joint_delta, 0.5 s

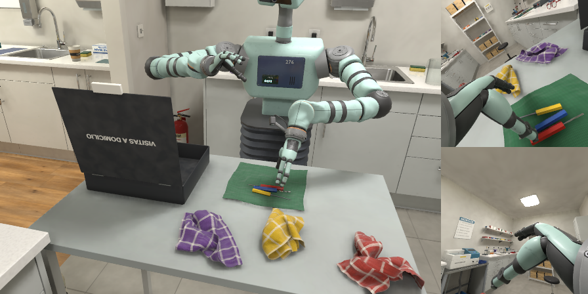R joints 61 71 -41 118 8 -14 125, 536 -98 383, 33 89 -32, 70 0 71, 81, tips 13 -10 103, 18 89 104, 3 90 105. L joints 72 37 -63 91 64 -80 104, 590 34 83, 2 -27 -96, -100 -9 0, 81, tips 13 11 103, 18 -90 104, 4 -90 106. Torso joints 250. Base. Camera 1502 36 598, -88 -18 -43, -20 98 1

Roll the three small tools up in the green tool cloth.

R663440329440956051365500t500500500i500500500m500500500 L499500500500499501500500i500500500m500500500 B500500500
